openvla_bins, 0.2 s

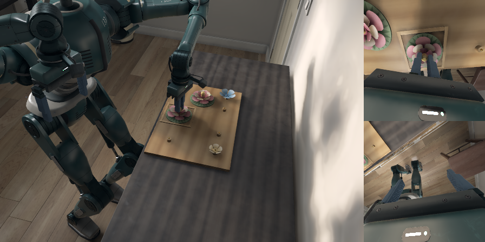R -284 -45 780, -5 75 66, -49 56 -67, 110. L -10 -54 1230, -4 75 66, -52 54 -66, 15. Base. Camera 832, 5 -74 -67

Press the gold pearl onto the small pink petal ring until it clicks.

128 128 128 128 128 128 255 128 123 123 128 128 128 0 128 128 128
